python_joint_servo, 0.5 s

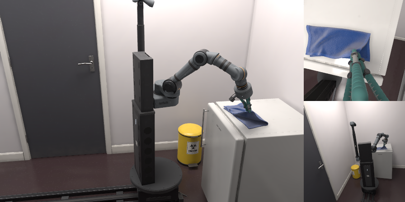R joints 88 -41 36 80 13 64 -127, 487 -426 945, 45 13 -88, 67 -70 24, 7. Torso joints 683. Base. Camera -541 -1755 1678, 26 88 -39, 96 -28 -1
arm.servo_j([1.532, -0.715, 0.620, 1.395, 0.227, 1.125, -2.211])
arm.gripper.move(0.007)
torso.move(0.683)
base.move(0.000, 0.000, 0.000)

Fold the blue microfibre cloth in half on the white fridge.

arm.servo_j([1.279, -0.542, 0.756, 1.039, 0.087, 1.319, -2.078])
arm.gripper.move(0.005)
